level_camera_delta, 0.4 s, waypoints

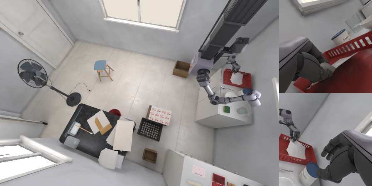R 1187 1158 457, 32 88 34, 61 -47 64, 30, tips 15 24 124, 22 69 125, 5 69 125, -11 40 66, -27 38 60. L 1378 1412 908, 21 82 -53, -31 57 76, 0, tips 15 -38 125, 21 -52 126, 5 -49 125, -12 -43 56, -28 -40 51. Base. Camera 2296, -5 92 39, 100 6 0

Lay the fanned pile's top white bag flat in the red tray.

R500500500500500500501t500500499i500500500m500500500r500500499l500500499 L499505502501500500500t501485495i499511496m500506497r500501500l500501501 B500500500
